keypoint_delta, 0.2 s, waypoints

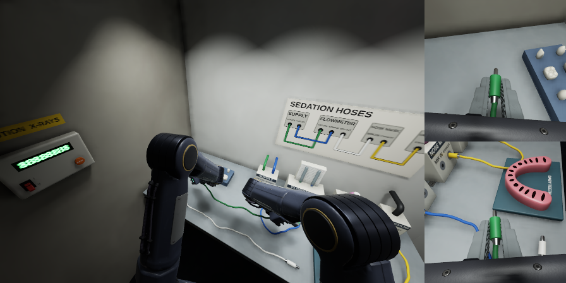R 329 572 312, 78 60 -19, -23 0 -97, 14. L -108 571 564, -55 60 59, 73 0 68, 14. Base. Camera 717, 0 53 85, 100 0 0

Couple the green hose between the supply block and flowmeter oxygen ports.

R518485495498499520512500547 L525487491517498509534498534 B500500500
